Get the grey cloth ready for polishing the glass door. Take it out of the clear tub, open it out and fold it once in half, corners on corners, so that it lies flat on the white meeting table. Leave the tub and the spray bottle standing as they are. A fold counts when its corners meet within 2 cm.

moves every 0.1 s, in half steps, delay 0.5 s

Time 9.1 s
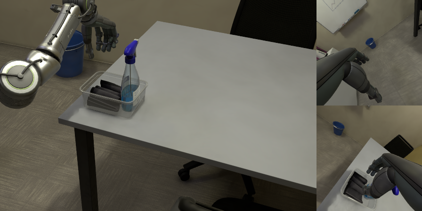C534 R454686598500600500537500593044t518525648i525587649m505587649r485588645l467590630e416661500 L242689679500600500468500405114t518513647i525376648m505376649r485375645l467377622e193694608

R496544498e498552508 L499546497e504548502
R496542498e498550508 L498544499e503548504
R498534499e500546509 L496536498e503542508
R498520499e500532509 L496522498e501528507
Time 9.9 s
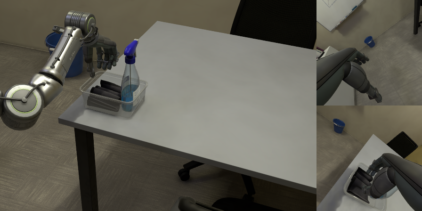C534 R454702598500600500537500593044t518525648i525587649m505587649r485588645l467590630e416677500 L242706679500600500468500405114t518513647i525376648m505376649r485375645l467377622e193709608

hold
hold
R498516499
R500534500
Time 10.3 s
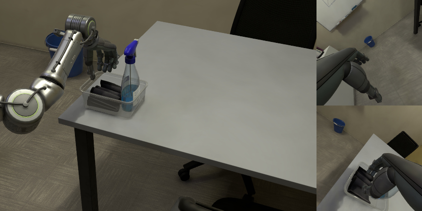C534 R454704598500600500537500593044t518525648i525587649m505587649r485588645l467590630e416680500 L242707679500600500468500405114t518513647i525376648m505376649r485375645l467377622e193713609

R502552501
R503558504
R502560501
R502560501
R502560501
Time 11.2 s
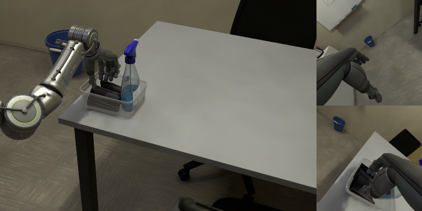C534 R455716599500600500537500593044t518525648i525587649m505587649r485588645l467590630e413688500 L242708679500600500468500405114t518513647i525376648m505376649r485375645l467377622e193713609

hold
R498500499500500500500
R499498497t500499500
hold
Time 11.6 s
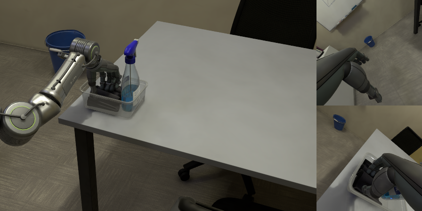C534 R455726599500600500537500593044t518525648i525587649m505587649r485588645l467590630e411692500 L242708679500600500468500405114t518513647i525376648m505376649r485375645l467377622e193713609

hold
hold
R497496496
R496494496
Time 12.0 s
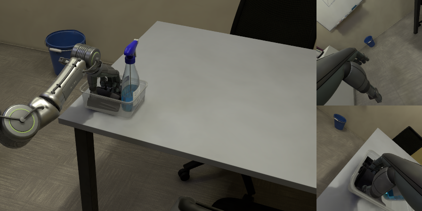C534 R455730599500600500536500593044t518525648i525587649m505587649r485588645l467590630e410694501 L242708679500600500468500405114t518513647i525376648m505376649r485375645l467377622e193713609

hold
hold
hold
Rt500501500i500498500m500499500r500498500l500498500
Rt500505500i500494500m500495500r500495500l500495500
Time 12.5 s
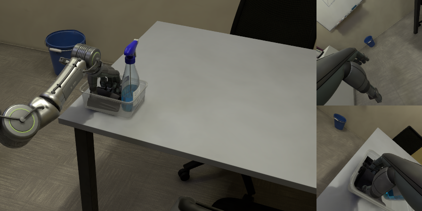C534 R456730599500600500536500593044t518524648i525587649m505587649r485588645l467590630e410693501 L242708679500600500468500405114t518513647i525376648m505376649r485375645l467377622e193713609

Rr500495500l500495500
Rt500504500i500494500m500495500r500495500l500495500
Rt500504500i500494500m500495500r500495500l500495500
Rt500504500i500494500m500495500r500495500l500495500
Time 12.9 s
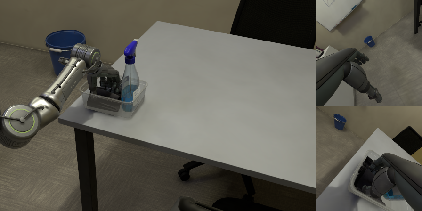C534 R455730599500600500536500593044t518524648i525587649m505587649r485588645l467590630e410693500 L242708679500600500468500405114t518513647i525376648m505376649r485375645l467377622e193713609

Rt500504500i500494500m500495500r500495500l501495500
Rt500504500i500494500m500495500r500495500l501495500
Rt500504500i500494500m500495500r500495500l500495500
Rt500504500i500493500m500495500r500495500l500495500
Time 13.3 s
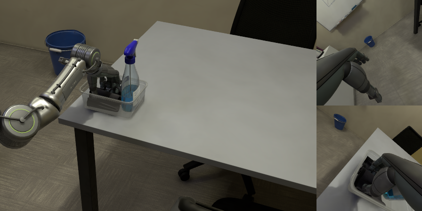C534 R455730599500600500536500593031t518530648i525579650m505580649r485581645l467583630e410693500 L242708679500600500468500405114t518513647i525376648m505376649r485375645l467377622e193713609

Rt500504500i500493500m500495500r500495500l500495500
Rt500505500i500493499m500495500r500495500l500495500
Rt499505500i500492499m500495500r500495500l500495500
Rt499506500i500493499m500495500r500494500l500495500
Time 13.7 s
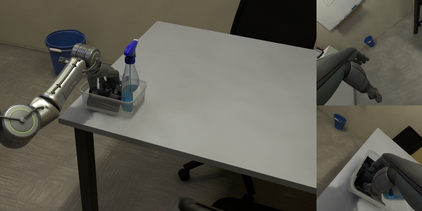C534 R455730599500600500536500593019t518535648i525571650m505574649r485574645l467577630e410693500 L242708679500600500468500405114t518513647i525376648m505376649r485375645l467377622e193713609

Rt499507500i500493499m500494500r500494500l500495500
Rt500504499i500497499m500494500r500494500l500495500
Rm500494500r500494500l500495500
Rt500507498i499497499m500496499r500495499l500494500
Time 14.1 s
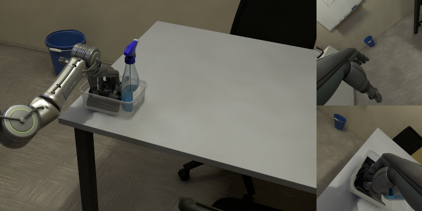C534 R455730599500600500536500593011t518538648i525565650m505568649r485569645l467571630e410693500 L242708679500600500468500405114t518513647i525376648m505376649r485375645l467377622e193713609

Rt501524494i499491497m500496497
Rt503539486i498483493m501493495
Rt505550476i497475488m501489493r500499500
hold
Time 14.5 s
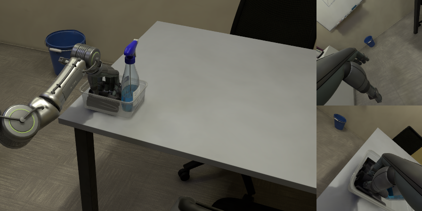C534 R455730599500600500536500593007t518536650i525561650m505562650r485561645l467564630e410693500 L242708679500600500468500405114t518513647i525376648m505376649r485375645l467377622e193713609

Rt506547477
hold
hold
R498474499m501488494
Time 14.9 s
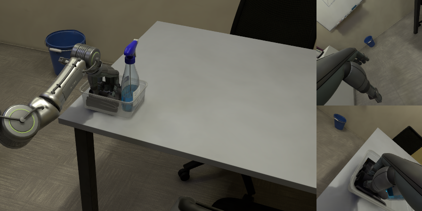C534 R455730599500600500536500593003t518540649i523562650m505561649r485558644l467559630e410693500 L242708679500600500468500405114t518513647i525376648m505376649r485375645l467377622e193713609

R498448499
R498420499i496473487
R497404501
R498394499
R498392499
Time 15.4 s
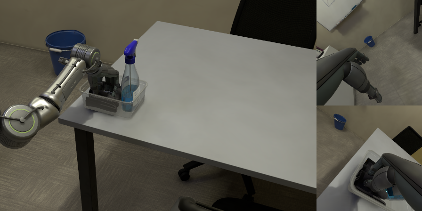C534 R455730599500600500536500593002t519542649i526562650m505561649r485558645l467559630e410693500 L242708679500600500468500405114t518513647i525376648m505376649r485375645l467377622e193713609

R498390499
R498392499
R497392496
R497392492
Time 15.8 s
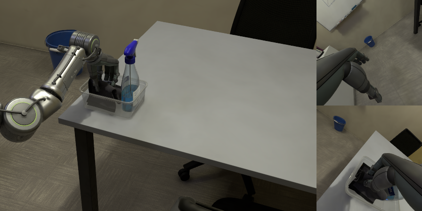C534 R455716599500600500536500593002t519542649i525563650m505561649r485558645l467559630e413688500 L242708679500600500468500405114t518513647i525376648m505376649r485375645l467377622e193713609

R495394475500502500500
R494402454500504500500
R491420424500506500500
R491440402500506500500
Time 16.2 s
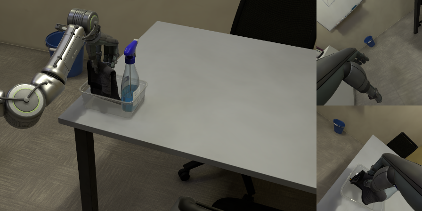C534 R455698599500600500536500593002t519542649i525563650m505561649r485558645l467559630e416678503 L242708679500600500468500405114t518513647i525376648m505376649r485375645l467377622e193713609

R496462386500508500500
R507474383500508500500 L498498499
R530480390498510499500
R554482400496512498500
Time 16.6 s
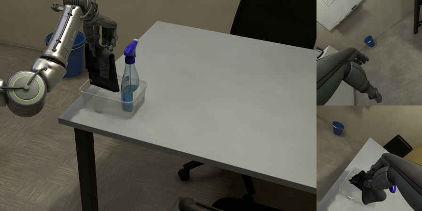C534 R455680594500600500538500593002t519542649i525563650m505561649r485558645l467559630e419667501 L242708679500600500468500405114t518513647i525376648m505376649r485375645l467377622e193713609

R580486419497514496500
R598488437496514496500
R608488453496514494500
R612490464496514494500 L498498499
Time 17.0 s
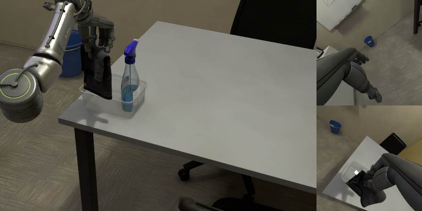C534 R455673575501600500542499591002t518542649i525563650m505561649r485558645l467559630e423654478 L242708678500600500468500405114t518513647i525376648m505376649r485375645l467377622e193713609

R606490484498512495500
R602492502497508496500
R588494521497504496500
R575496533
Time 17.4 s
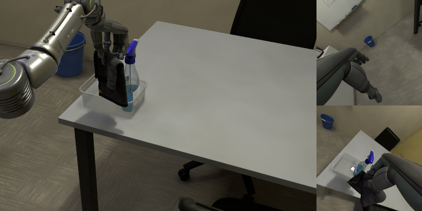C534 R473671561503600498550500587002t518542649i525562650m505561649r485558645l467559630e422641466 L242708679500600500468500405114t518513647i525376648m505376649r485375645l467377622e193713609

R564496538
R554494536
R542496532
R525496521 L499498497
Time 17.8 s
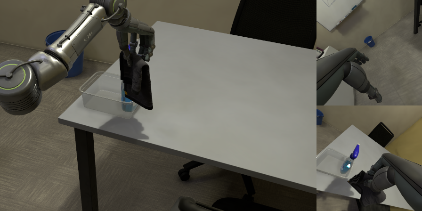C534 R490669558505600497555500584002t518542649i525562650m505561649r485558645l467559630e423646475 L242707679500600500468500405114t518513647i525376648m505376649r485375645l467377622e193713609

hold
hold
hold
hold
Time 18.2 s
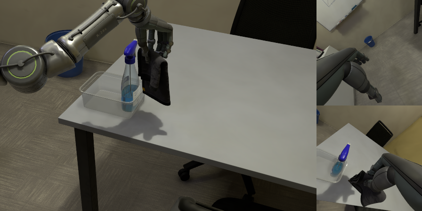C534 R503669565505600497555500583002t518542649i525562650m505561649r485558645l467559630e422645501 L242708679500600500468500405114t518513647i525376648m505376649r485375645l467377622e193713609

hold
hold
R494496499
R492496498 L496498498
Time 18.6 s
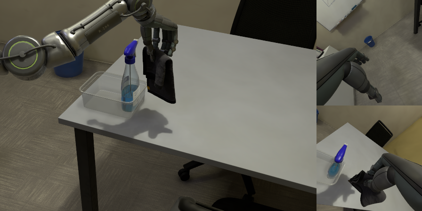C534 R505669566506600496555500584002t518542649i525562650m505561649r485558645l467559630e421643505 L242708679500600500468500405114t518513647i525376648m505376649r485375645l467377622e193713609

hold
hold
hold
hold
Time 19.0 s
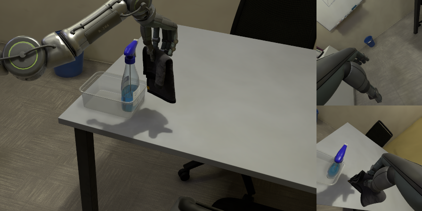C534 R505669567506600496555500584002t518542649i525562650m505562649r485558645l467559630e421643505 L242708679500600500468500405114t518513647i525376648m505376649r485375645l467377622e193713609

R496498498
hold
hold
hold
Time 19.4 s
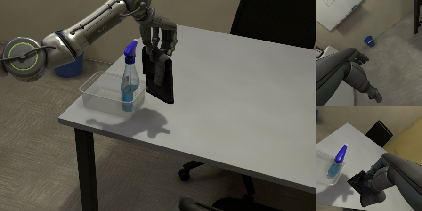C534 R504669567506600496555500584002t518542649i525562650m505562649r485558645l467559630e422644505 L242708679500600500468500405114t518513647i525376648m505376649r485375645l467377622e193713609

hold
hold
hold
hold
